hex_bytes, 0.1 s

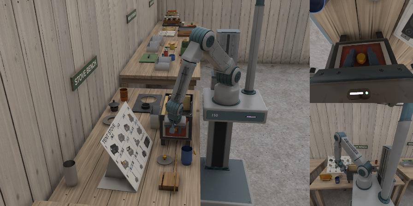R 98 847 1404, 6 89 45, -99 0 13, 32. Base. Camera 1625, -1 43 90, 100 2 0

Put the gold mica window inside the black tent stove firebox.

7E07FD7A2800800800B4A800800800
